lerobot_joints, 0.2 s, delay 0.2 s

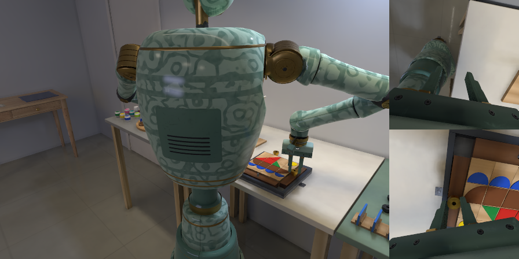R joints 16 77 -67 130 61 -74 92, 203 -331 59, 0 0 -100, 16 99 0, 26. L joints 57 37 -98 123 79 -99 -5, 273 126 86, 1 1 -100, 81 -58 1, 49. Torso joints 451. Base. Camera -774 -186 628, 89 25 -38, 25 -97 -4
{"right_j1.pos": 15.8, "right_j2.pos": 76.8, "right_j3.pos": -67.0, "right_j4.pos": 129.8, "right_j5.pos": 61.0, "right_j6.pos": -73.7, "right_j7.pos": 92.1, "right_grip.pos": 23, "left_j1.pos": 56.6, "left_j2.pos": 37.2, "left_j3.pos": -97.7, "left_j4.pos": 122.6, "left_j5.pos": 79.2, "left_j6.pos": -99.3, "left_j7.pos": -4.7, "left_grip.pos": 44, "t1.pos": 451.3, "forward.pos": 0.0, "left.pos": 0.0, "turn_left.pos": 0.0}

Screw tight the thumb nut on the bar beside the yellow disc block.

{"right_j1.pos": 15.9, "right_j2.pos": 76.7, "right_j3.pos": -67.0, "right_j4.pos": 129.6, "right_j5.pos": 61.2, "right_j6.pos": -73.7, "right_j7.pos": 92.0, "right_grip.pos": 38, "left_j1.pos": 56.6, "left_j2.pos": 37.1, "left_j3.pos": -97.7, "left_j4.pos": 122.6, "left_j5.pos": 79.2, "left_j6.pos": -99.3, "left_j7.pos": -4.7, "left_grip.pos": 45, "t1.pos": 451.3, "forward.pos": 0.0, "left.pos": 0.0, "turn_left.pos": 0.0}
